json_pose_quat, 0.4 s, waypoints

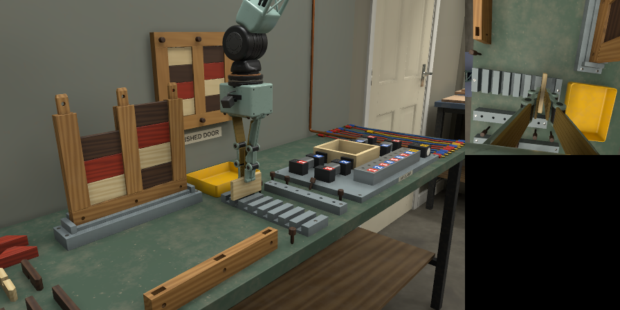R 793 99 74, 1 0 -100, 100 -1 1, 11. Base. Camera 87 803 412, 71 -65 -28, -69 -73 -3
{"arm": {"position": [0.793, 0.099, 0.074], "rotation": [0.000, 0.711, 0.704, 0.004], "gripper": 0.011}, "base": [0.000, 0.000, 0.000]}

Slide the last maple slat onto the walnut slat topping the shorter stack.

{"arm": {"position": [0.804, 0.131, 0.183], "rotation": [-0.026, 0.726, 0.685, -0.041], "gripper": 0.000}}
